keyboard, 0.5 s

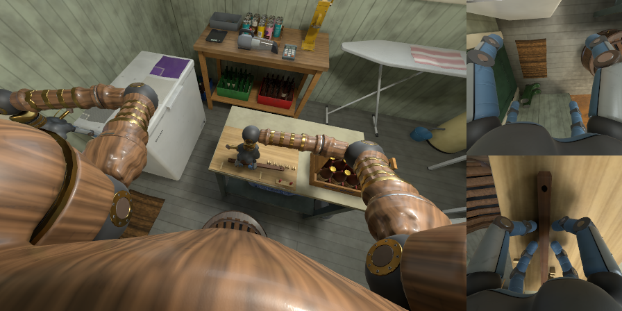R 79 852 399, 0 100 0, 82 0 57, 50, tips 0 -35 179, 35 0 179, 0 34 179, -35 0 179. L -738 648 380, 0 100 -1, 90 0 44, 195, tips 0 110 179, 110 0 179, 0 -110 179, -110 0 179. Base. Camera 883, 0 89 46, 100 0 0

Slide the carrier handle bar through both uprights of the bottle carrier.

R> f6 x3 thumb 0 2 0 index -3 0 0 middle 0 -2 -1 ring 2 0 0
